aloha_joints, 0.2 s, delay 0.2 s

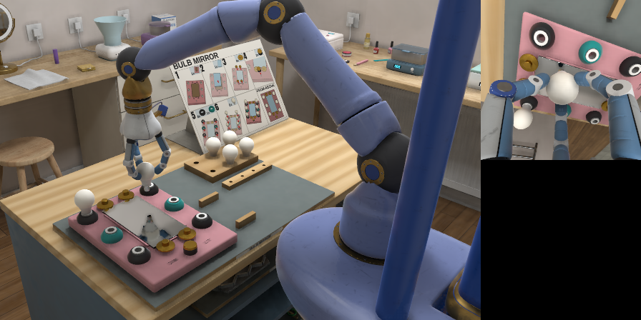R joints 3 46 35 79 -27 65 -132, 554 168 140, -1 -1 -100, -98 21 0, 38, tips 0 -25 146, 25 14 146, -24 14 146. Torso joints 571. Base. Camera -315 753 696, 61 -64 -46, -72 -69 1
[0.056, 0.811, 0.611, 1.375, -0.473, 1.133, -2.312, 0.27, 0.000, -0.025, 0.146, 0.025, 0.014, 0.146, -0.024, 0.014, 0.146, 0.571, 0.000, 0.000, 0.000]

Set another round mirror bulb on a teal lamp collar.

[-0.035, 0.860, 0.740, 1.361, -0.575, 1.171, -2.688, 0.16, 0.000, -0.016, 0.144, 0.015, 0.008, 0.142, -0.013, 0.008, 0.142, 0.571, 0.000, 0.000, 0.000]
